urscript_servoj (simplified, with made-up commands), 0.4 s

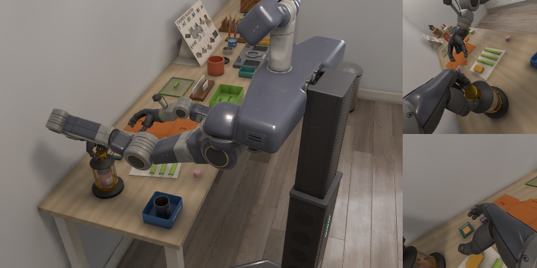R joints -3 23 -15 85 -1 -46 72, 640 -44 954, 44 66 -61, 83 -56 0, 73, tips 15 3 124, 24 91 126, 6 91 126, -10 40 66, -21 39 60. L joints 4 71 13 24 24 -100 -96, 638 165 970, 1 0 -100, 3 100 0, 30, tips 20 -27 124, 20 -74 125, 4 -69 125, -12 -67 122, -28 -69 109. Torso joints 628. Base. Camera -313 935 1882, 44 -68 -59, -85 -52 -4
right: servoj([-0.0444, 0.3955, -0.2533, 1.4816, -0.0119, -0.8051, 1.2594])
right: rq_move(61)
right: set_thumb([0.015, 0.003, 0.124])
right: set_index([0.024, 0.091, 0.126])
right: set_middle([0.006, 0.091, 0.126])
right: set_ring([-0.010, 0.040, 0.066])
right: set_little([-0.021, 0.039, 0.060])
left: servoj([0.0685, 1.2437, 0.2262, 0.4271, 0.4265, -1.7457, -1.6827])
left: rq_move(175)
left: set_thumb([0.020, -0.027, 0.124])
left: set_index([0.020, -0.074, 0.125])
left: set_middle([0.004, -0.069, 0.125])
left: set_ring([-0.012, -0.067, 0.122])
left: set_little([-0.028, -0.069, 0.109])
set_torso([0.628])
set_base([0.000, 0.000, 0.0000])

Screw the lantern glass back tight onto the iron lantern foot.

right: servoj([-0.0442, 0.3942, -0.2534, 1.4839, -0.0121, -0.8056, 1.2593])
right: rq_move(0)
right: set_thumb([0.015, -0.012, 0.123])
right: set_index([0.024, 0.105, 0.124])
right: set_middle([0.006, 0.107, 0.126])
right: set_little([-0.021, 0.039, 0.059])
left: servoj([0.0588, 1.2156, 0.2312, 0.4817, 0.4272, -1.7644, -1.6465])
left: rq_move(159)
left: set_thumb([0.020, -0.023, 0.124])
left: set_index([0.019, -0.077, 0.126])
left: set_middle([0.003, -0.073, 0.125])
left: set_ring([-0.012, -0.071, 0.122])
left: set_little([-0.028, -0.073, 0.109])
set_base([0.000, 0.000, -0.0002])
